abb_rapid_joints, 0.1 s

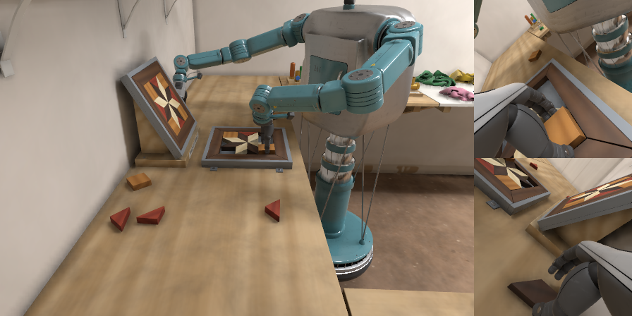R joints 65 46 -50 40 100 -71 -77, 576 -428 45, 0 0 -100, 55 84 0, 52, tips 15 13 124, 21 80 125, 4 80 125. L joints 80 27 -93 87 107 -64 -67, 419 54 45, -1 6 -100, 49 87 5, 52, tips 15 -13 124, 21 -80 126, 4 -80 125. Torso joints 297. Base. Camera 959 889 519, -40 -79 -47, -89 45 0
T_ROB_R: MoveAbsJ [64.8,45.8,-49.6,40.4,100.2,-71.3,-76.9], vmax, fine, tool0;
T_ROB_R: g_MoveTo 51.8;
T_ROB_R: Set_thumb [14.9,13.4,124.4];
T_ROB_R: Set_index [21.3,80.2,125.2];
T_ROB_R: Set_middle [3.9,80.4,125.2];
T_ROB_L: MoveAbsJ [79.7,27.1,-92.8,87.4,107.3,-64.3,-67.4], vmax, fine, tool0;
T_ROB_L: g_MoveTo 52.3;
T_ROB_L: Set_thumb [15.4,-12.7,124.4];
T_ROB_L: Set_index [21.4,-79.9,125.7];
T_ROB_L: Set_middle [4.0,-80.2,125.3];
Set_torso [296.9];
Set_base [0.0,0.0,0.0];

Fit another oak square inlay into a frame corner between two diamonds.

T_ROB_R: MoveAbsJ [64.9,45.7,-49.7,40.1,100.2,-71.3,-77.1], vmax, fine, tool0;
T_ROB_R: g_MoveTo 52.1;
T_ROB_R: Set_thumb [15.0,13.9,124.4];
T_ROB_R: Set_index [21.3,79.8,125.2];
T_ROB_R: Set_middle [3.9,80.4,125.1];
T_ROB_L: MoveAbsJ [77.8,29.2,-91.4,88.4,107.7,-62.2,-70.6], vmax, fine, tool0;
T_ROB_L: g_MoveTo 37.5;
T_ROB_L: Set_thumb [16.5,-28.5,122.5];
T_ROB_L: Set_index [21.1,-69.5,124.6];
T_ROB_L: Set_middle [4.0,-73.0,124.1];
Set_base [0.1,0.2,0.0];
